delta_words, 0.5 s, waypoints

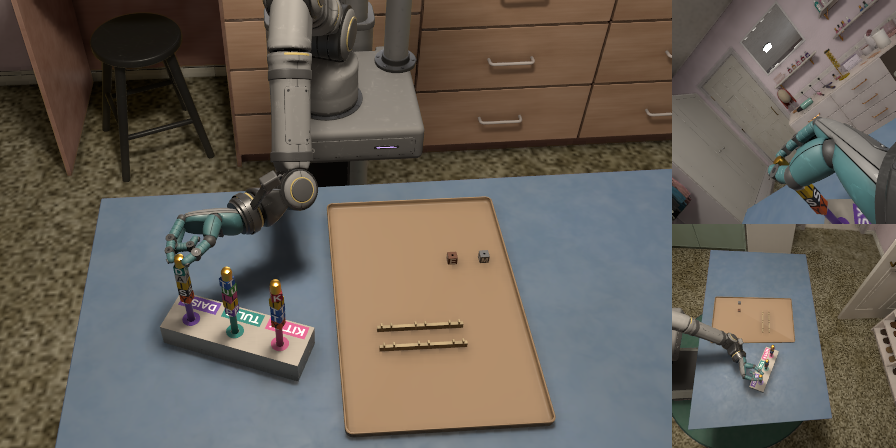R -219 834 750, -28 3 -96, -96 0 28, 3, tips 13 29 104, 13 51 105, 6 37 55. Base. Camera 1852, 0 71 70, 100 0 0

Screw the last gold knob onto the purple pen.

R right 3 down 2 away 2 tipaway 1 cw 15 close 3t501506499i501493498m500501498 B500499500
